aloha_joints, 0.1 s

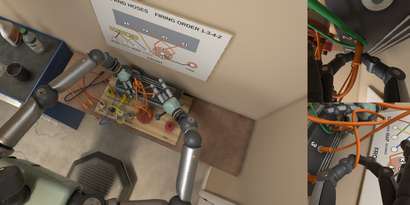R joints 54 68 -39 93 -48 28 64, 654 -284 286, 51 79 -34, 19 29 94, 0, tips 0 -12 146, 23 78 145, 0 1 145, -23 87 141. L joints 90 -7 -90 23 -61 39 -45, 704 -148 163, 0 -73 -69, 100 5 -5, 7, tips 0 12 142, 23 -87 142, 0 -12 146, -23 -77 146. Torso joints 702. Base. Camera 308 -400 1309, 27 11 -96, 38 -93 0
[1.565, -0.130, -1.572, 0.406, -1.063, 0.673, -0.780, 0.05, 0.000, 0.012, 0.142, 0.023, -0.087, 0.142, 0.000, -0.012, 0.146, -0.023, -0.077, 0.146, 0.945, 1.182, -0.680, 1.624, -0.846, 0.486, 1.116, 0.00, 0.000, -0.012, 0.146, 0.023, 0.078, 0.145, 0.000, 0.001, 0.145, -0.023, 0.087, 0.141, 0.702, 0.000, 0.000, 0.000]

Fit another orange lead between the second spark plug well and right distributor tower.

[1.553, -0.140, -1.600, 0.391, -1.051, 0.686, -0.773, 0.00, 0.000, -0.024, 0.116, 0.023, -0.089, 0.140, 0.000, 0.041, 0.096, -0.023, -0.078, 0.145, 0.953, 1.179, -0.680, 1.624, -0.852, 0.484, 1.117, 0.00, 0.000, 0.002, 0.140, 0.023, 0.078, 0.145, 0.000, -0.012, 0.138, -0.023, 0.089, 0.140, 0.701, 0.000, 0.000, 0.000]
